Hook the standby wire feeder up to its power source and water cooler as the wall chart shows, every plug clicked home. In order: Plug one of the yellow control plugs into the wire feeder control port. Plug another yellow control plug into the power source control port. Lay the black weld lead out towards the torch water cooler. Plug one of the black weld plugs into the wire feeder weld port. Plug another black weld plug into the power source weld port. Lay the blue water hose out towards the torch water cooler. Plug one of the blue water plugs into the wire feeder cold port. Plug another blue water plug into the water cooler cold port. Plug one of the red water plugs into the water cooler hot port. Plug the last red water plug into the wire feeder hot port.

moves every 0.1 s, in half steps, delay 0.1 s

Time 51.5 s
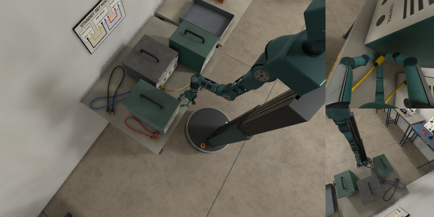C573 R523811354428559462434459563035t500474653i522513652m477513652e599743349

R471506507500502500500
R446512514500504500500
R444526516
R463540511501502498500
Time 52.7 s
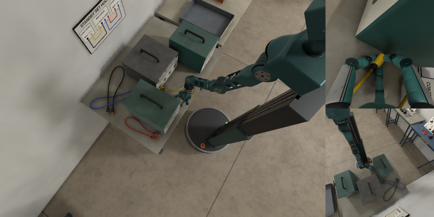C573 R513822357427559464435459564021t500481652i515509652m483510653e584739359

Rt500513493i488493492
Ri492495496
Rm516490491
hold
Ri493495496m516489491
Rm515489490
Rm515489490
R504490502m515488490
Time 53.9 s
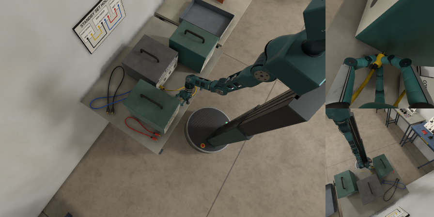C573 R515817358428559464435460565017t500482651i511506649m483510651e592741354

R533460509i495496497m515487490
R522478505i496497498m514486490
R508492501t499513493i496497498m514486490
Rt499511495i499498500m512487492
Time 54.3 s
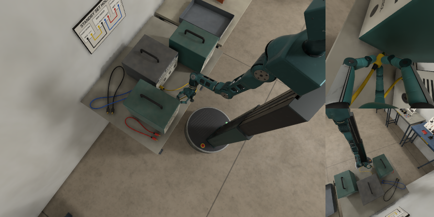C573 R521810359428559465435460565017t500482651i511506649m483510651e597742351

Rt499510495i503500501m509489493
Ri503501501m509488493 B499500499
Rt499510495i503500501m509488493 B491500497
Rt499510495i501499500m510488493 B476500494
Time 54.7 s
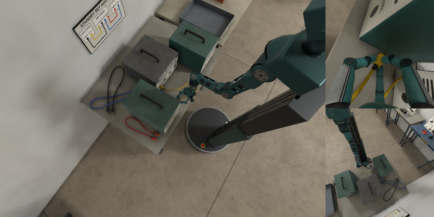C573 R521810359427559464435460565018t500482651i513507650m483510651e598742350

Rt499510495i500499500m510488493 B460500491
Rt499510495i500499500m510488493 B449501488
Rt499510495i500499500m510488493 B445501486
Rt499510495i500499500m510488493 B448501488
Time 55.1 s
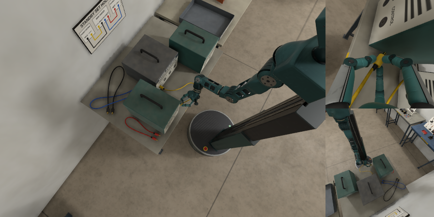C573 R533810349427559466437460567019t500482651i513508650m483510651e611742337

Rt499510495i500499500m510488493 B459500491
Rt499510495i500499500m510488493 B474500494
Rt499510495i500499500m510488493
Rt499510495i500499500m510488493
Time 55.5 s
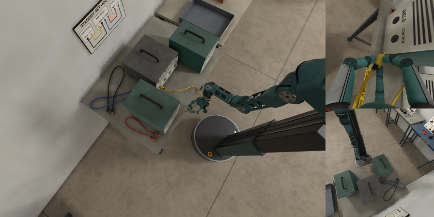C573 R544810339425559469439459568019t500482651i513508650m483510651e619742328

Rt499510495i500499500m510488493
Rt499510495i500499500m510488493
Rt499510495i500499500m510488493
Rt499510495i500499500m510488493
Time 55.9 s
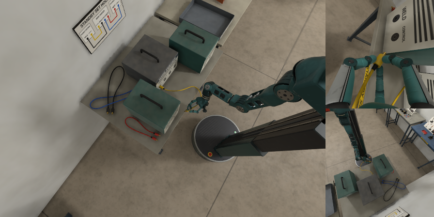C573 R543810340426559468439460568019t500482651i513508650m483510651e619742328

Rt499510495i500499500m510488493
Rt499510495i500499500m510488493
Rt499510495i500499500m510488493
Rt499510495i500499500m510488493
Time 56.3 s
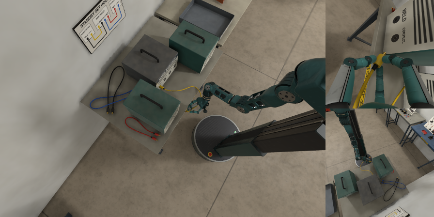C573 R543810340426559468439460568019t500482651i513508650m483510651e619742328

Rt499510495i500499500m510488493
R499498493t499510495i500499500m510488493
R489498469t499510495i500499500m510488493
R478498450500506500500t499510495i500499500m510488493
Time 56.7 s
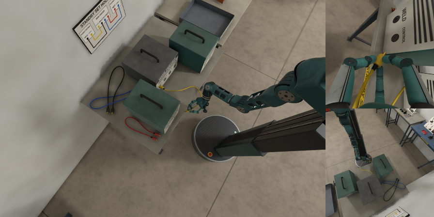C573 R543810339426559468439460568019t500482651i513508650m483510651e619743327

R478500450499518502500t499510495i500499500m510488493
R485500459500532504500t499512495i499498500m512487492
R490498466500538504500t499513494i497497499m514485491
R490498468500540504500t499514493i495496498m515484489
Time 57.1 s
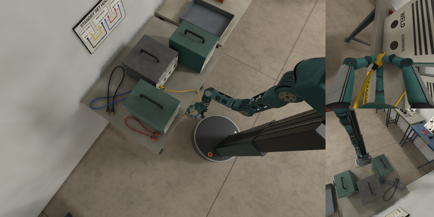C573 R538810329420558483453458578018t500482651i513507650m483510651e627743320

R486498470500542506500t499514493i496496498m515484489
R484498472500542506500t499514493i496496498m515484489
R481498473500540504500t499514493i497497498m515484489
R478500474500540504500t499514493i497497499m515484489
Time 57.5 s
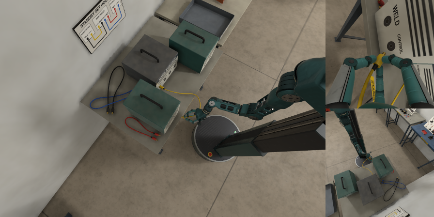C573 R535810323417555507479457588018t500482651i512507650m483510651e636743316

R476500479500540506500t499514493i497497499m515484489
R473500482500540506500t499514493i497497499m515483489
R469498485500540504500t499514492i498497498m515483488
R471498486498536504500t499514492i498497498m515483488
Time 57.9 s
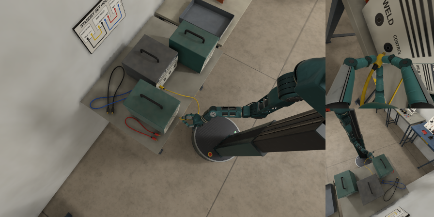C573 R530810320420553528503456590018t500482651i512507651m483510651e636743319

R482496490498522504500t499514493i498497498m515483489
Rt499511495i500498500m511486492
R503500499t499508496i501499500m509489494
Rt499510495i501499500m510488493
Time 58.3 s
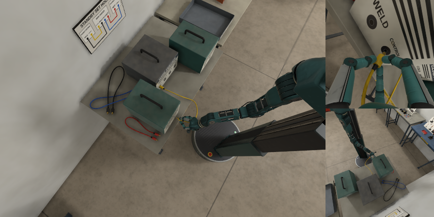C573 R527809319423551538515457589018t500482651i513507650m483510651e633743319

Rt499510495i501499500m510488493
Rt499510495i501499500m510488493
R492502503499504497500t499510496i500499500m510488493
R484506508497508497500t499510496i500499500m510488493
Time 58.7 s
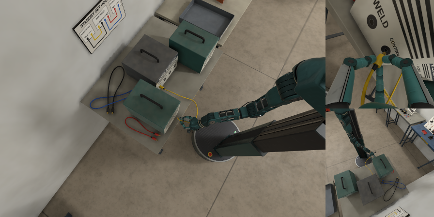C573 R527809319424552539516457589019t500482651i513508650m483510651e633743319

R481506509t499510495i500499500m510488493
R489504506t499510495i500499500m510488493
R494500504t499510495i500499500m510488493
R494500504501502498500t499510495i500499500m510488493
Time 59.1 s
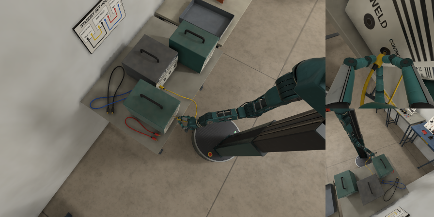C573 R524810321425553540518458589019t500482651i513508650m483510651e629743319

R491498505499504497500t499510495i500499500m510488493
R488496502496508494500t499510495i500499500m510488493
R488496502496512494500t499510495i500499500m510488493
R487496501496512494500t499510495i500499500m510488493
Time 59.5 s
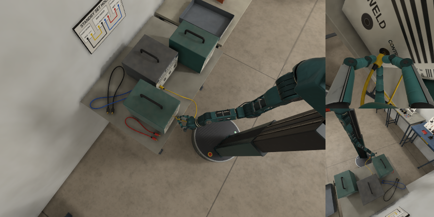C573 R522810321428556542520459589019t500482651i513508650m483510651e627743319

R491496501498508495500t499507498i498499499m508491496
Rt499508497i496497497m509490494
Rt499510496i493496496m511488493
Rt499511495i492495496m513487492
